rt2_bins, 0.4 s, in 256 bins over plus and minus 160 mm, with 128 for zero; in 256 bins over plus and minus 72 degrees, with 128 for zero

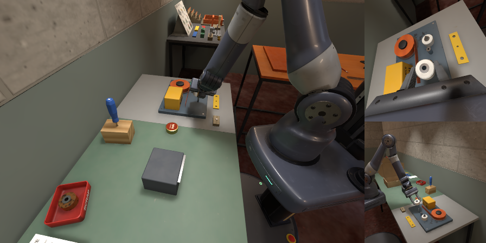R 278 -380 103, -3 -72 -70, -95 24 -20, 45. Base. Camera 485 276 534, -15 -72 -68, -98 17 3

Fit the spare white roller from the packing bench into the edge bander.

0 120 107 121 128 145 162 164 128 128 128
